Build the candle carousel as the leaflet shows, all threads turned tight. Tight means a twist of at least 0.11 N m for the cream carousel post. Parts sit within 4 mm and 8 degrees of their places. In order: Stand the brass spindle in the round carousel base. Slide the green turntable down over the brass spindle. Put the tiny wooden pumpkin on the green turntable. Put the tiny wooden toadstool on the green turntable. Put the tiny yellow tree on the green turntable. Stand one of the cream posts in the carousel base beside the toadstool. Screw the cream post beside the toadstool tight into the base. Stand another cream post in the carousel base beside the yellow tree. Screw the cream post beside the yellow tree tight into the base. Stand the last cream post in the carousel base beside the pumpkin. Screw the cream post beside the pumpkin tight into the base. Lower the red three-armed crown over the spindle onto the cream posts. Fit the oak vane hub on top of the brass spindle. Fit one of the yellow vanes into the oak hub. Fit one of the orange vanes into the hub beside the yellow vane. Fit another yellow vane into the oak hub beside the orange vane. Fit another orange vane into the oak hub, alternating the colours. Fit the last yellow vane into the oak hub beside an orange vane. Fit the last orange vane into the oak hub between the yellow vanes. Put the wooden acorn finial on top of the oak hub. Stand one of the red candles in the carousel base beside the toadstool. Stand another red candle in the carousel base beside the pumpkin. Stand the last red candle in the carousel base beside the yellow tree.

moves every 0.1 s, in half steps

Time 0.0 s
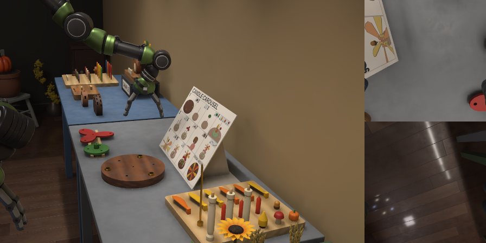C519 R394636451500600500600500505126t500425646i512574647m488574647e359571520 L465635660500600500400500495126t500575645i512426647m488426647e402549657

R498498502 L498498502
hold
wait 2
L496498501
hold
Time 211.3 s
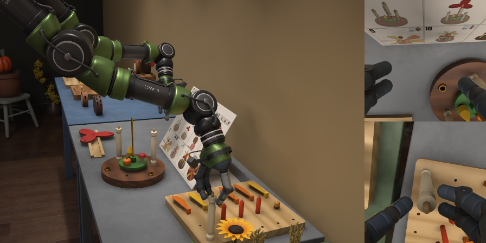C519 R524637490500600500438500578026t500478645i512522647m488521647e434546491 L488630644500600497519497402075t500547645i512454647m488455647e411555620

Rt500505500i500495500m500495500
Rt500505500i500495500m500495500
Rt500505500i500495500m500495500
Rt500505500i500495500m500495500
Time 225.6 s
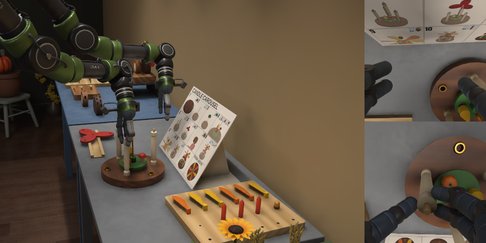C519 R457635581500600500457500590015t500483644i512515646m488516646e401554528 L488630644500600497519497402075t500547645i512454647m488455647e411555620

Rt500497501i500502501m500502501
Rt500501500i500499500m500499500
R498498498500494500500t500502499
R498498498500468500500t500502500
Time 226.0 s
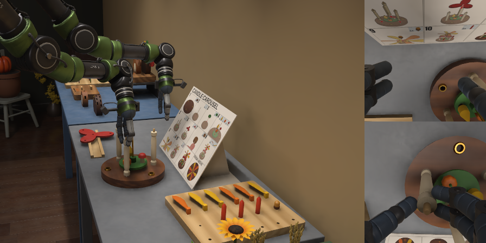C519 R457635581500600500455500590016t500483644i512516646m488516646e401554528 L488630644500600497519497402075t500547645i512454647m488455647e411555620

R498498498500436500500t500499500i500501500m500501500
R499498496500404500500t500498500i500502500m500502500
R501496496500384500500t500498500
R501496496500374500500m500502500
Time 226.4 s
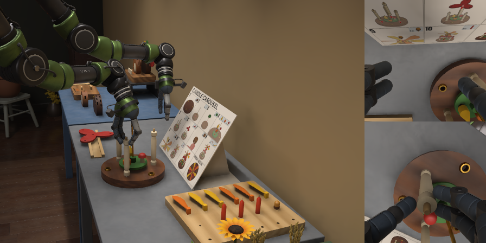C519 R457635581499600500413499549019t500481644i512517646m488517646e395561520 L488630644500600497519497402075t500547645i512454647m488455647e411555620

R502496498500370500500t500499500i500502500m500502500
R500498500502370498500t500498500i500502500m500502500
R500500502502372498500t500498501i500501501
R498500500502384498500t500503500i500497500m500498500
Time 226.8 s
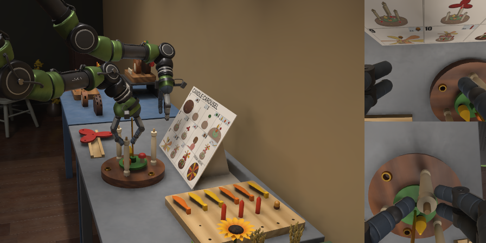C519 R457635581499600499404499472023t500479645i512519646m488519646e389567509 L488630644500600497519497402075t500547645i512454647m488455647e411555620

R498500500502408498500t500501501i500498501m500498501
R498498498502468498500t500502500i500499500m500499500
R499500496500532498500t500508497i500493498m500494498
R499498496500586500500t500502500i500499500m500498500
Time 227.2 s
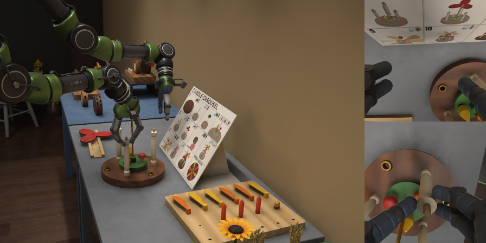C519 R457635581499600500408499460015t500483644i512515646m488516646e388568506 L488630644500600497519497402075t500547645i512454647m488455647e411555620

R500498498500614500500t500506498i500494498m500495499
R501496496500628498500t500512495i500491497m500490497
R501496496498632498500t500515493i500488495m500488495
R499496496498632498500t500513495i500491496m500490496
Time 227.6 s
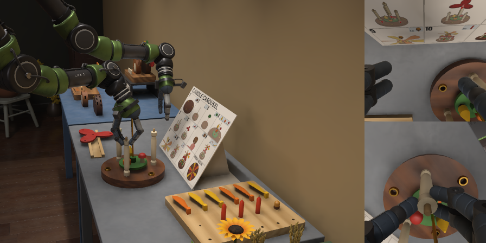C519 R457636581499600501407499536012t500485644i512513646m488515646e392564515 L488630644500600497519497402075t500547645i512454647m488455647e411555620

R497496495498630498500t500509497i500493498m500492498
R497496495498618500500t500503499i500498499m500498499
R496496497498594500500t500499500i500501500m500501500
R498496498498532500500t500497500i500502500m500502500
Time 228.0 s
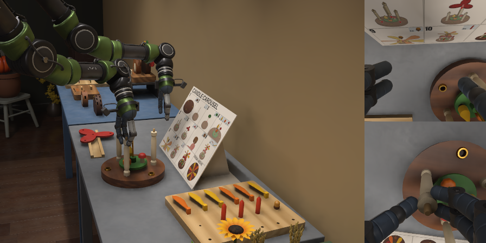C519 R457636581500600500449500586015t500484644i512515646m488516646e399556526 L488630644500600497519497402075t500547645i512454647m488455647e411555620

R498498500500468500500t500497500i500503500m500502500
R498498498500414502500m500502500
R499496496500386502500
R501496496500372500500i500502500
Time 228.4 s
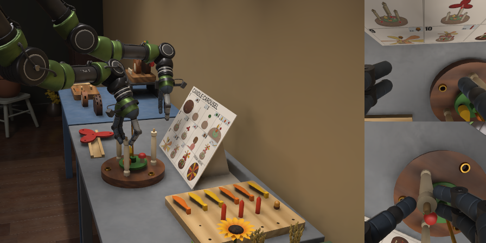C519 R457635581499600500413499550019t500481644i512517646m488518646e395561521 L488630644500600497519497402075t500547645i512454647m488455647e411555620

R500498498502370498500t500499500i500502500m500502500
R500498500502368498500t500498501i500502500
R500498502502372498500t500497501m500501500
R500498500500384498500t500502500i500497500m500497500
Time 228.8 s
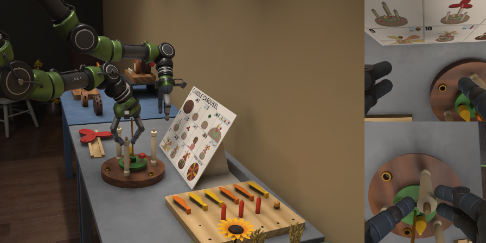C519 R457635581499600500404499472023t500479645i512519646m488520646e389567509 L488630644500600497519497402075t500547645i512454647m488455647e411555620

R498500500502408498500t500502501i500498501m500498501
R498500498502468498500t500504501i500497501m500496501
R497500495500532498500t500504499i500497499m500497499
R499498496500586500500t500514494i500489496m500488496
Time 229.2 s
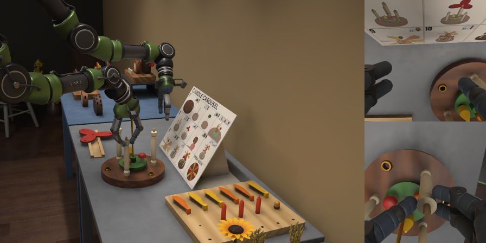C519 R457635581499600500408499460016t500483645i512516646m488516647e388568506 L488630644500600497519497402075t500547645i512454647m488455647e411555620

R500496498500614500500t500501500i500499500m500499500
R501496496500628498500i500502501
R501496496498632498500t500503499i500499500m500498499
R499496496498632498500t500508497i500495498m500494497
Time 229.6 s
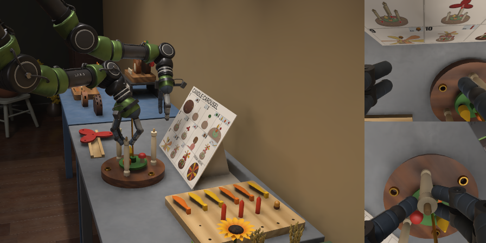C519 R457636581499600501407499536015t500484645i512515646m488516647e392564515 L488630644500600497519497402075t500547645i512454647m488455647e411555620

R497496495498630500500t500506498i500496499m500495498
R497498495498618500500t500501500i500499500m500499500
R496498497498594500500t500497501i500502501m500502501
R496498497500532500500t500496500i500504500m500504500
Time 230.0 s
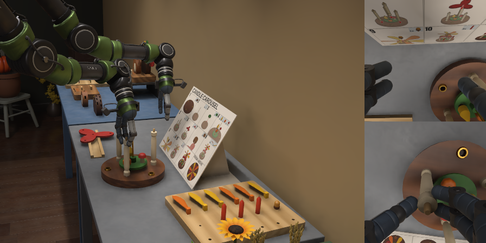C519 R457636581500600500449500586016t500483645i512516647m488517647e399556526 L488630644500600497519497402075t500547645i512454647m488455647e411555620

R496498497500468500500t500495500i500505500m500505500
R496498497500414502500t500496500m500504500
R498496498500386500500i500502500
R501496496500372500500
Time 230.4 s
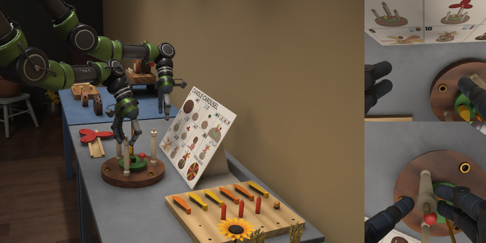C519 R457635581499600500413499550025t500479645i512520647m488521647e395561521 L488630644500600497519497402075t500547645i512454647m488455647e411555620

R502498498500368498500
R502498500500368498500
R500498502502372498500m500499500
R500498500502384498500t500505499i500496499m500496499
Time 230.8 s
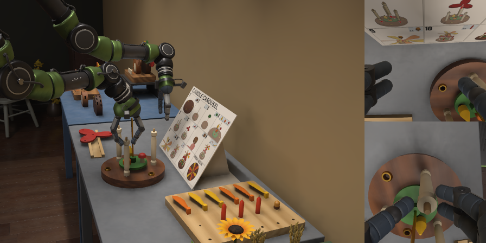C519 R457635581499600499404499471025t500478645i512520647m488521647e389567509 L488630644500600497519497402075t500547645i512454647m488455647e411555620

R498498500502408498500t500503500i500497500m500496500
R498498498502468498500t500504500i500496500m500496500
R497500495500532500500t500507497i500494498m500494498
R499500496500586500500t500502500i500498500m500498500
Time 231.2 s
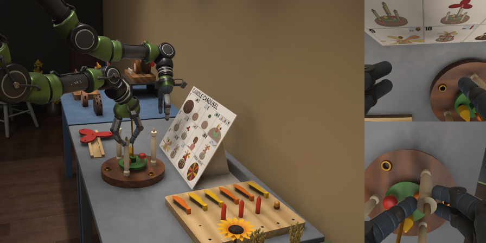C519 R457635581499600500408499460015t500483644i512515646m488516646e388568506 L488630644500600497519497402075t500547645i512454647m488455647e411555620

R500498498500614500500t500506498i500496498m500495498
R501496496500628498500t500511496i500493498m500491497
R499496496500632498500t500516493i500489496m500487495
R499496496498632498500t500514494m500488496
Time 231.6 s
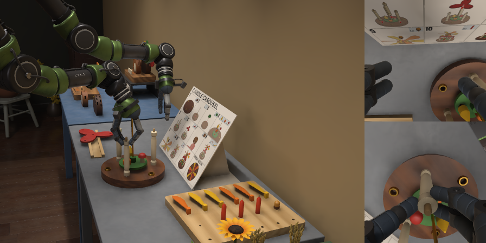C519 R457636581499600501407499536012t500485644i512514645m488515646e392564515 L488630644500600497519497402075t500547645i512454647m488455647e411555620

R497496495498630498500t500510496i500493497m500491497
R496496497498618500500t500503499i500498499m500497499
R496496497498594500500t500499500i500501500m500501500
R498498498498532500500t500498500i500503500m500503500
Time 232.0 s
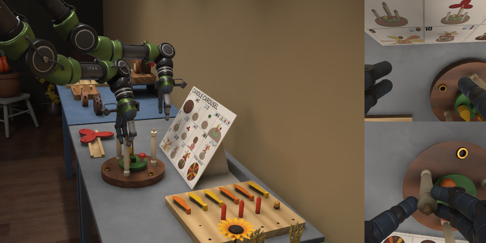C519 R457636581500600500449500586015t500484644i512515645m488516646e400556526 L488630644500600497519497402075t500547645i512454647m488455647e411555620

R498498498500466500500t500497500i500503500m500503500
R498498498502412500500t500498500
R498496498500386500500
R500496498500374498500t500499500i500501500m500501500
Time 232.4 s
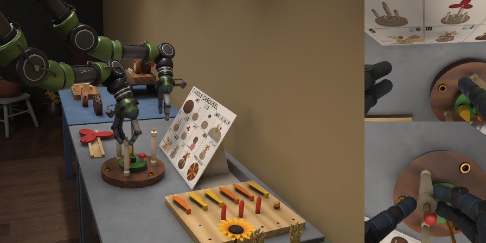C519 R457635581499600500413499550019t500481644i512517645m488518646e395561520 L488630644500600497519497402075t500547645i512454647m488455647e411555620

R502496498500370498500t500498501i500502501
R500498500500368498500t500498501i500502501m500502500
R498500500500370498500m500501501
R496500499502384498500t500503499i500498499m500497499
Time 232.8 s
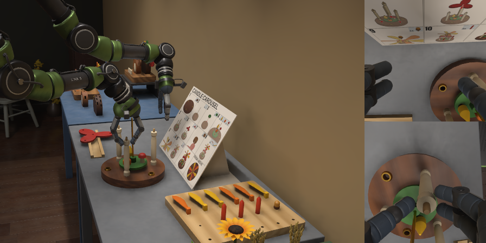C519 R457636581499600499404499471023t500480645i512519646m488520646e389567509 L488630644500600497519497402075t500547645i512454647m488455647e411555620

R498500498502404498500t500501500i500499500m500499500
R498498498502438498500t500504499i500497499m500497499
Rt500508498i500494499m500495499
Rt500499501i500501501m500500501
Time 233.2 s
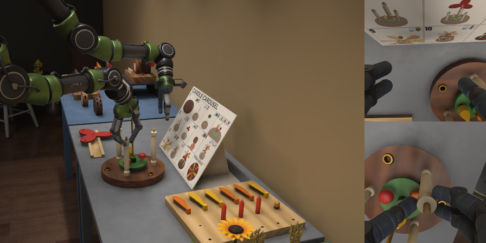C519 R457635581500600500420500440015t500484644i512516645m488516646e388569504 L488630644500600497519497402075t500547645i512454647m488455647e411555620

R498500498500498500500t500497501
Rt500496501m500503501
hold
R498498498500506500500t500501500i500499500m500499500
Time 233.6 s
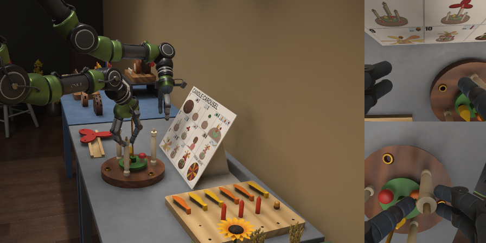C519 R457636581500600500420500439021t500480645i512518647m488519647e388569504 L488630644500600497519497402075t500547645i512454647m488455647e411555620

R498498498500532500500t500506498i500495498m500495498
R500498498500562500500t500503500i500497500m500497500
R500496498500594500500t500507497i500494498m500494498
R502496498500616500500t500514494i500490496m500490496
